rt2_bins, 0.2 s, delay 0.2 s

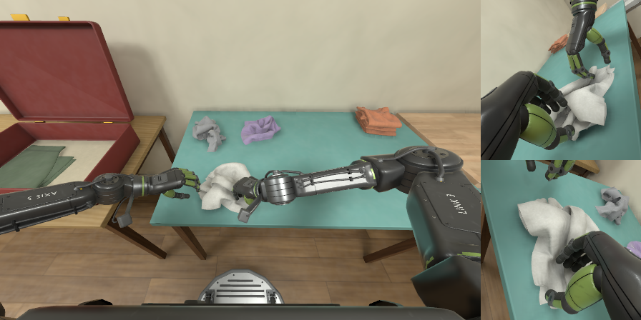R 374 -10 840, 0 0 -100, 73 68 0, 43, tips 15 17 124, 21 75 125, 4 76 125, -12 76 122, -28 78 109. L 388 170 884, 19 -42 -89, -38 80 -46, 29, tips 15 -25 125, 21 -69 125, 4 -69 125, -13 -70 122, -28 -71 109. Base. Head 0 48. Camera 101 2 1368, 67 0 -74, 0 -100 0

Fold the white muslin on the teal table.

0 128 129 121 128 128 129 140 128 128 128 128 128 128 128 128 128 128 128 128 128 128 128 128 128 128 128 128 128 178 128 128 128 128 128 128 128 128 128 128 128 128 128 128 128 128 128 128 128 128
